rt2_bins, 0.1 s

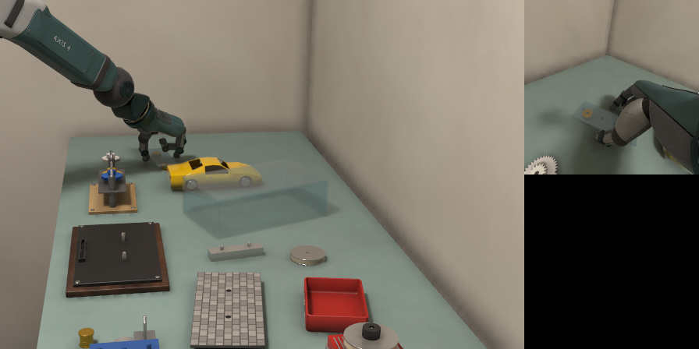R 670 -388 20, 44 18 -88, 39 -92 1, 32, tips 15 15 124, 15 79 126, 6 43 72. Base. Camera -869 -650 512, 95 3 -32, 4 -100 3

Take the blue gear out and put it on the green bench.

0 128 128 131 128 128 128 172 128 128 128 128 128 128 128 128 128 128 128 128
